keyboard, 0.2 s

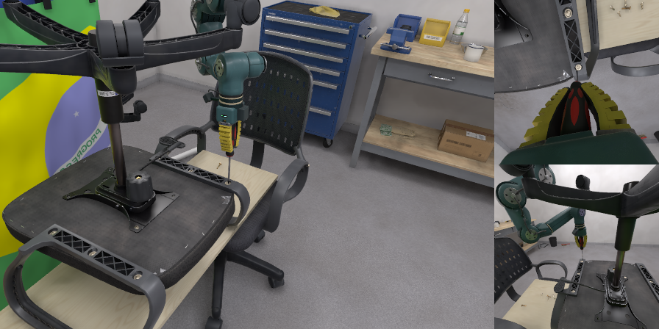R -11 532 895, 4 100 -7, 39 5 92, 15. Base. Camera 1425, 4 55 84, 100 -7 0

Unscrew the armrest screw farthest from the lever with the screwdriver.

> e25 x11
